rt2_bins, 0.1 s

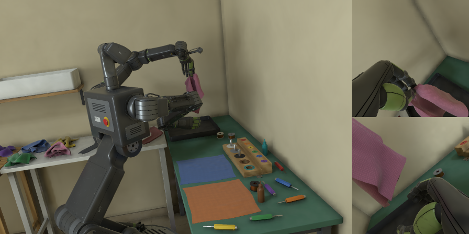R 558 17 110, 93 28 -25, 29 -96 2, 56, tips 15 12 124, 21 82 125, 4 82 126, -12 83 122, -27 85 110. L 577 12 383, 15 9 -98, -83 -53 -17, 0, tips 17 -50 121, 24 -59 127, 3 -53 125, -13 -49 122, -27 -50 109. Base. Camera -694 -1220 663, 64 71 -29, 71 -69 -12

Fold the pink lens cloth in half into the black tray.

0 134 130 127 129 126 128 107 128 128 128 128 128 128 128 128 128 128 128 128 128 128 128 128 128 128 128 128 128 255 128 128 128 128 128 128 128 128 128 128 128 128 128 128 128 128 128 128
